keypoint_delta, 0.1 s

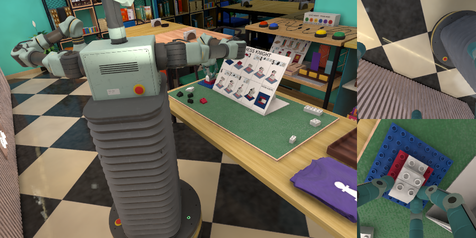R 151 629 1516, 15 98 13, 63 1 -78, 23, tips 0 -43 146, 7 4 147, -7 4 147. L -555 450 1329, 0 100 0, 100 0 0, 142, tips 0 82 147, 71 -41 147, -71 -41 147. Base. Camera 702, -5 52 85, 100 10 0

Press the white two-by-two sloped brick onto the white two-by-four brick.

R493477496483499518517499481t500488500i516510500m483510500 L500500500500500500500500500 B500500500
